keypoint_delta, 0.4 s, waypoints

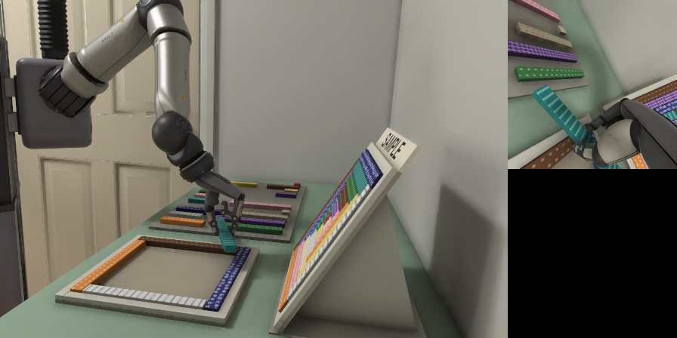R -46 252 702, -1 100 -6, 99 2 17, 8, tips 13 24 105, 13 52 106, 5 38 53, -8 36 47. Base. Camera 302, 1 19 98, 100 -3 0

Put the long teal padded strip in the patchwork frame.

R483503413503500503488500488t501511497i501489497m500500500r500499501 B500500500
